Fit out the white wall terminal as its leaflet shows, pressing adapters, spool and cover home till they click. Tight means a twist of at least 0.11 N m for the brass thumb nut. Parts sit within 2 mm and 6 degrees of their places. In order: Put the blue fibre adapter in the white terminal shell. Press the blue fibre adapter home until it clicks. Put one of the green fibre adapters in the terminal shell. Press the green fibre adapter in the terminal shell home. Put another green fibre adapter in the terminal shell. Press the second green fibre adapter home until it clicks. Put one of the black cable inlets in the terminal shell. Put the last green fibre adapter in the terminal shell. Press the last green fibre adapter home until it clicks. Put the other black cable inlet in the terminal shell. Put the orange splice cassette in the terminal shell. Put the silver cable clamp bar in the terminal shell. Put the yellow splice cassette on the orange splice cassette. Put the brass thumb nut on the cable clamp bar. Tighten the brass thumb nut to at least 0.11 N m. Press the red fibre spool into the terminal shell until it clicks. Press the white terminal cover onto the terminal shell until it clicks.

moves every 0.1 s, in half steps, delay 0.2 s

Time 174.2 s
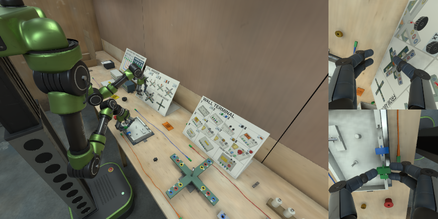C538 R439683433502600501419502441021t500480629i512520631m488517630e419645338 L459665522498600498553503585043t500530646i512470647m488470647e383642467

R503520500
R501516498
R498512499
R498508499
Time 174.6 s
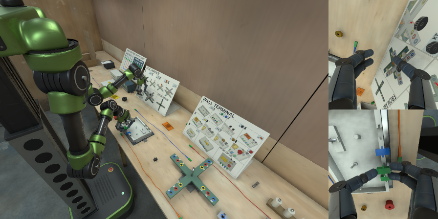C538 R440686433502600502418503442021t500480629i512520631m488517630e419645337 L459665522498600498553503585043t500530646i512470647m488470647e383642467

hold
hold
hold
R497498498i500496498
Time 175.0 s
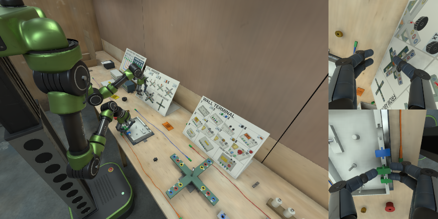C538 R440687433502600502418503442021t500480629i512520630m488517630e419645337 L459665522498600498553503585043t500530646i512470647m488470647e383642467

R495496496m500499499
Rt500503499
R497498498t500502500i500497499
R498500499
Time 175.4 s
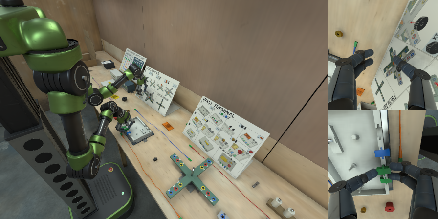C538 R439687433502600502418503442021t500480629i512520630m488517630e419645337 L459665522498600498553503585043t500530646i512470647m488470647e383642467

R497502500
R498504499t500502499m500500501
R498504499
R498504499502496497500
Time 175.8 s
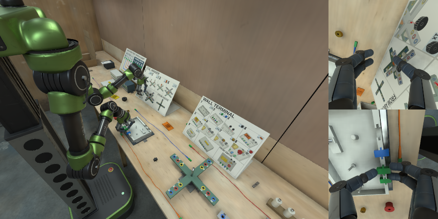C538 R439687433502600502418503442021t500480630i512520630m488516630e419645337 L459665522498600498553503585043t500530646i512470647m488470647e383642467

R498502499502494497500
R498502499500500500500m500500499
R498502499496510505500
R498502499496508505500
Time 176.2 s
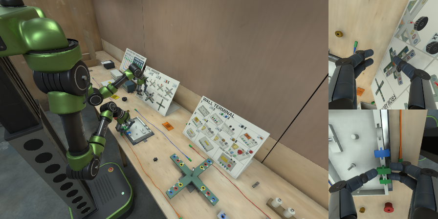C538 R439687433503600503420504441021t500480629i512520630m488517630e420645336 L459665522498600498553503585043t500530646i512470647m488470647e383642467

R498500499499502502500
R498500499501496498500
Rt500503499
Rm500499500
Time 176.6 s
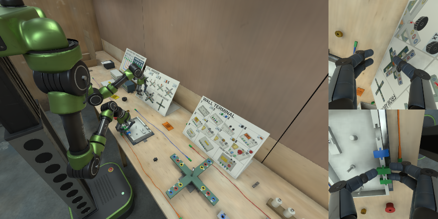C538 R439688433501600501418502443021t500480629i512520630m488517629e419645337 L459665523498600498553503585043t500530646i512470647m488470647e383642467

hold
Rt500502499
Rm500500501
Rt500504498i500496499m500499500
R500502497t500505497i500495498m500498499
R500504497t500505498
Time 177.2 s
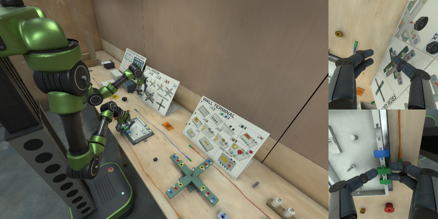C538 R439688433502600502419503442020t500480629i512520630m488516630e419645337 L459665522498600498553503585043t500530646i512470647m488470647e383642467

R500506497
R498508496i500494498
R499510494t500505498m500498499
R499510494t500506497i500493497
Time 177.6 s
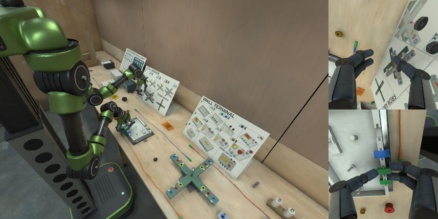C538 R439688433502600502419503442019t500481628i512520630m488515629e419645337 L459665522498600498553503585043t500530646i512470647m488470647e383642467

R499512494i500493498
R499512494t500506498
hold
hold
